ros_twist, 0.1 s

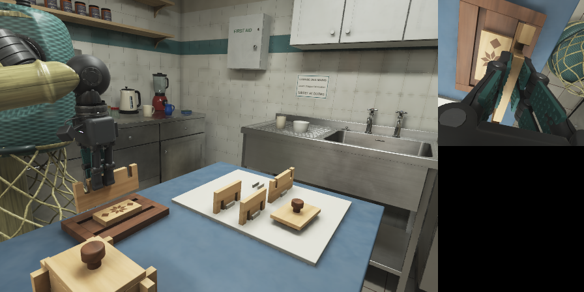R 383 -538 111, 3 2 -100, -67 74 0, 11. Base. Camera 524 -1145 349, 22 94 -25, 98 -21 4

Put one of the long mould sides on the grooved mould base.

twist: {linear: {x: -0.003, y: -0.004, z: -0.022}, angular: {x: 0.00, y: 0.00, z: 0.00}}
gripper: {position: 0.000}
cmd_vel: {linear: {x: 0.000, y: 0.000}, angular: {z: 0.00}}
